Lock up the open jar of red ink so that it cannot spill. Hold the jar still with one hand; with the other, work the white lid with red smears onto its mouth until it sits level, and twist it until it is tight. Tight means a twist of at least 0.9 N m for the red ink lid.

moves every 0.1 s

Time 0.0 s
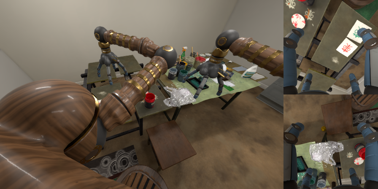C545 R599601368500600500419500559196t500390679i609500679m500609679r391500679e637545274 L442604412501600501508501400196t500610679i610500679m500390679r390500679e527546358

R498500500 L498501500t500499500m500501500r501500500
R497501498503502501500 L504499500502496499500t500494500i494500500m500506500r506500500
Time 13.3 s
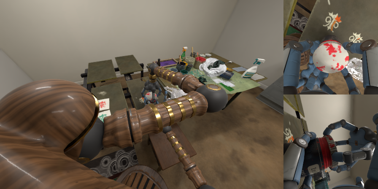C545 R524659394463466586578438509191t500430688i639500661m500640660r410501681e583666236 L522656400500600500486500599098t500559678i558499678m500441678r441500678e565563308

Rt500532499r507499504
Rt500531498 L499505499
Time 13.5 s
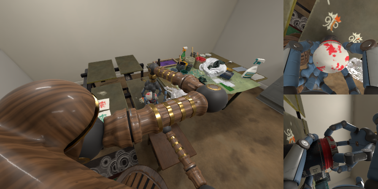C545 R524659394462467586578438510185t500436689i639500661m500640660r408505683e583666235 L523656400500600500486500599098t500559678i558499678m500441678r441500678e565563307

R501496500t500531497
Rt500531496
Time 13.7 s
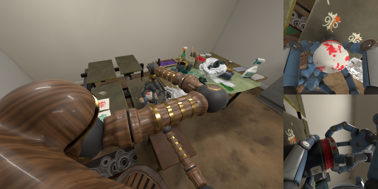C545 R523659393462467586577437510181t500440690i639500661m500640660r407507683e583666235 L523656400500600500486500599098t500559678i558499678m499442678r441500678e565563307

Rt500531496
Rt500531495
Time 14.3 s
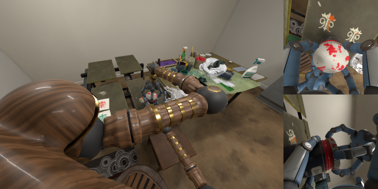C545 R523660393461467586577437511178t500443691i639500661m500640660r406509683e583666235 L523656400500600500514500599098t500559678i557499678m499442678r441501678e565565306

L496506498500545499500e499503503
R504496502 L496506498500548500500e499505503
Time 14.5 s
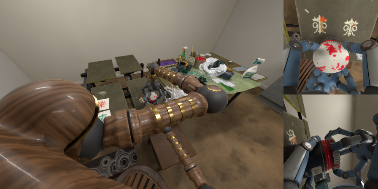C545 R523660393461467586577437511178t500443691i639500661m500640660r406509683e584666235 L523656400500600500547500588098t500560678i557499678m499442678r441501678e565564307

L497506497500548500500e499508502
L497506497500548500500e499509502
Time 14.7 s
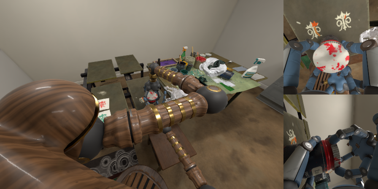C545 R523660393461467586577437510177t500444691i639500661m500640660r407510683e583667235 L523656400500600500575500566098t500560678i558500678m500442678r441501678e565565307

R505496501 L497506497500548500500e499508502
R504497501 L496506497500548500500e499509502
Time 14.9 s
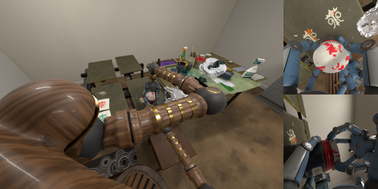C545 R523660393461467586577437510177t500444691i639500661m500640660r407510683e583666235 L523656400500600500594500535098t500560678i558500678m500442678r441501678e565566306

R504497502 L496506497500548500500e499509502
L496506497500548500500e499507502
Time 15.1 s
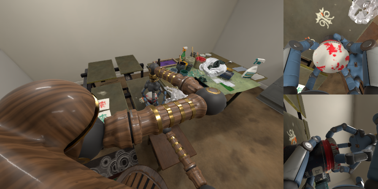C545 R523660393461467586577437510177t500444691i639500661m500640660r407511683e583666235 L523656400500600500600500499098t500560678i558500678m501442678r442501678e565567306

L497506497500548500500i452500481m499547482r547500481e499507502
L497506497500548500500
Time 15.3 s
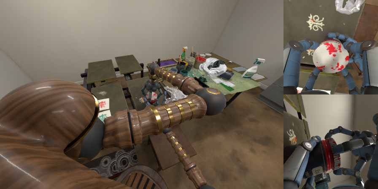C545 R523660393461467586577437510177t500444691i639500661m500640660r407511683e583666235 L523656400501600501593500464098t500560678i559500678m501442678r442500678e565567306

L497505497500548500500
L496506497500548501500e499510501
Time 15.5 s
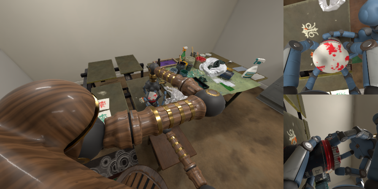C545 R523660393461467586577437510177t500444691i639500661m500640660r407511683e583666235 L523656400501600501580500440098t500560678i559500678m501442678r442500678e565569306

L496506497500548501500e499508501
L496505497500547500500e499509501
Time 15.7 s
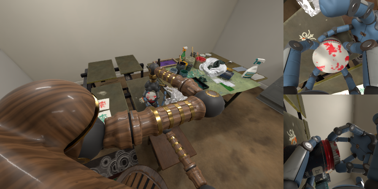C545 R523660393461467586577437510177t500444691i639500661m500640660r407511683e583666235 L523656400500600500554500416098t500559678i559500678m501442678r442500678e565570306

L496506497500547500500e499510501
L497506497500548500500e499512500
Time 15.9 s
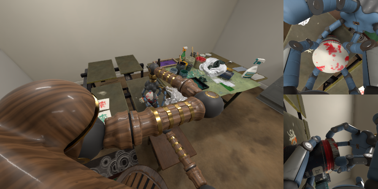C545 R523660393461467586577437510177t500444691i639500661m500640660r407511683e583666235 L523656400501600500513500401098t500559678i559499678m501441678r442499678e565571306

L497505497500548500500e499511500
L496505497500548501500e499510500
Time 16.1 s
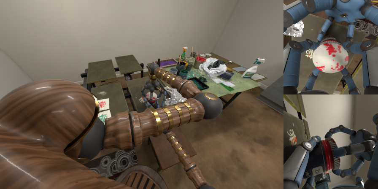C545 R523660393461467586577437510177t500444691i639500661m500640660r407511683e583666235 L523656400501600500477500403098t500558678i559499678m501441678r442499678e565573305

L496505497500548501500e499510500
L496505497500548500500e499511500
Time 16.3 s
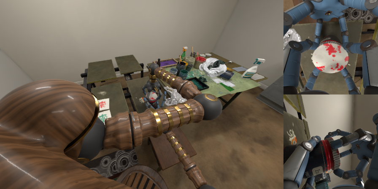C545 R523660393461467586577437510177t500444691i639500661m500640660r407511683e583666235 L523656400500600500444501417098t500558678i559498678m501440678r442499678e565574305

L496505497500548500500t500467488i451502480m499549480r547501481e498511502
L496505497500547500500e499512499
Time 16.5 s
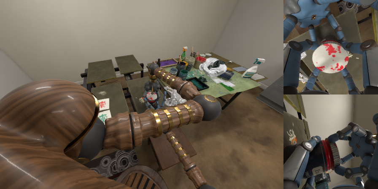C545 R523660393461467586577437510177t500444691i639500661m500640660r407511683e583666235 L523656400501600500424501436098t500558678i559498678m501440678r442499678e565575305

L496505497500543501500e498512501
L496505497500538501500e498511501
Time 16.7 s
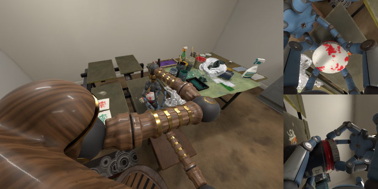C545 R523660393462467586577437510177t500444691i639500661m500640660r407511683e583666235 L523656400500600500405500470098t500557677i558497678m500440678r441499678e565577305

L497505497500532500500e498511501
L496505498500527500500e498509502
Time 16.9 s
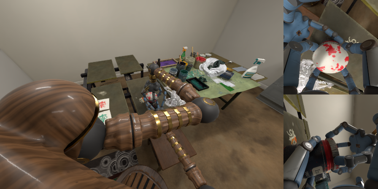C545 R523660393462467586577437510177t500444691i639500661m500640660r408511683e583666235 L523657400501600500400501492098t500557677i557496678m498440678r440500678e564579305

L496505498500524501500t500468489i453505481m502550480e498508502
L496505498500521501500i455508481m507550479r549497480
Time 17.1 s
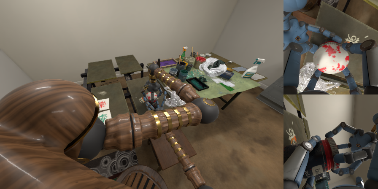C545 R523660394464467587577437509178t500443691i639500661m500640660r408511683e582667235 L523657400501600500400501506098t500557677i555492678m492440678r438503678e564579304

L496505499500514501500i457511482m512550480r551494480
L495505500500508501500t500468489i456508481m508550480r551497480
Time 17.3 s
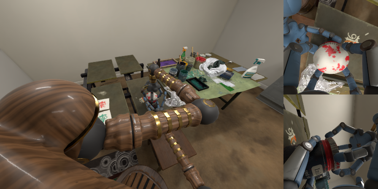C545 R523660394465467588578437507178t500442691i639500661m500640660r408511683e580668234 L523657399501600501401501511098t500557677i555492677m492440678r438503678e565580304

hold
hold
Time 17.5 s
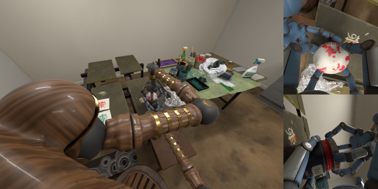C545 R523660394466467588578438507178t500443691i639500661m500640660r408511683e579668234 L523657399501600501401501511097t500557677i555492677m492440678r438503678e565580304

Rt500488497r500500501
Rt500487497r504500503
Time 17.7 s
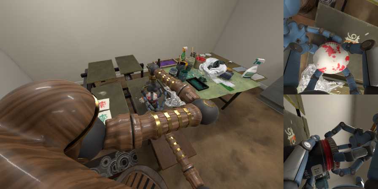C545 R524660394466466588578438507184t500436690i639500661m500640660r408510683e579668234 L523657399501600501401501512098t500557677i555493678m494440678r439502678e565580304

Rt500487496r507501503
R501500499t500482495r500501501
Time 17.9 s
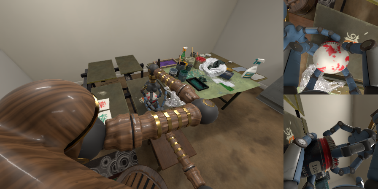C545 R524659394465466587579439508191t500430688i639500661m500640660r411511685e581667235 L523657400501600501401501514098t500557678i556495678m495440678r439501678e564580305

Rt500474494r492500499 Li455504481m503549480r550500481
Rt500468493r485497497
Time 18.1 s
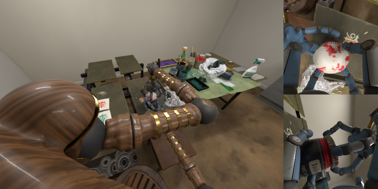C545 R524659394463466587578439509196t500417685i639500661m500640660r409511685e582667235 L523657400501600501401501515098t500558678i556495678m496440678r439501678e564580305

Rt500470492r483493495
Rt500483495r487492495 Li455503481
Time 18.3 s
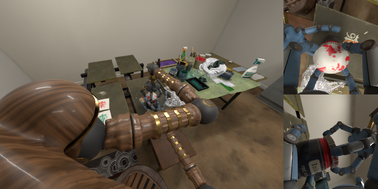C545 R524659394463466586578438509196t500396680i639500661m500640660r399508683e583666236 L523657400501600501401500515098t500558678i556495678m495440678r439502678e564580305

Rt500494498r492493496
Rr496496498
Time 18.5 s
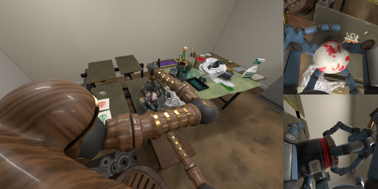C545 R524659394463466586578438509196t500389678i639500661m500640660r392502680e583666236 L523657400501600501401500515098t500558678i556495678m495440678r439502678e564580305

hold
Rr499499499 Li455502481m502549481r550501481
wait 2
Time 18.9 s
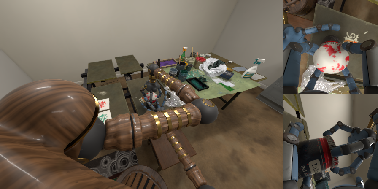C545 R524659394463466586578438509196t500390678i639500661m500640660r391501679e583666236 L523657400501600501401500516098t500558678i556495678m495440678r439502678e564580305

R498500501r499499500
hold
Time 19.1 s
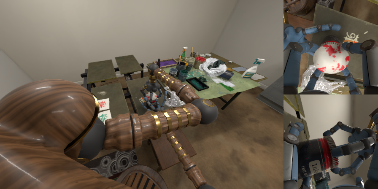C545 R524659394463466586578438509196t500390678i639500661m500640660r390500679e583666236 L523657400501600501401500516098t500558678i556495678m495440678r439502678e564580305

hold
hold
R500500496 L498503499t500483495i476500493m501526493r527501493
